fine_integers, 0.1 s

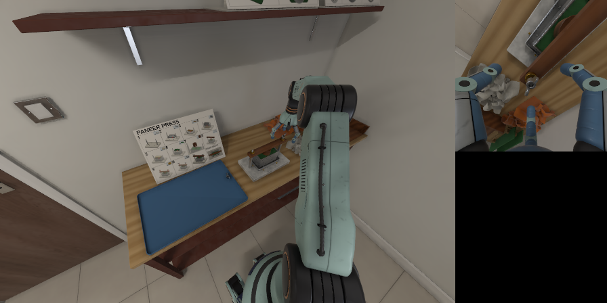R 451 -426 175, 0 -1 -100, 98 19 0, 108, tips 0 -62 146, 54 31 147, -53 31 147. Base. Camera 42 169 712, 61 -35 -71, -50 -86 0
45065,-42590,17533,19919,24208,-48,10775,0,-6207,14646,5367,3065,14687,-5350,3084,14671,0,0,0

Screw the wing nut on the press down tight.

45068,-41191,17633,19609,24477,89,10824,0,-6221,14698,5323,3014,14671,-5378,3114,14667,0,15,0
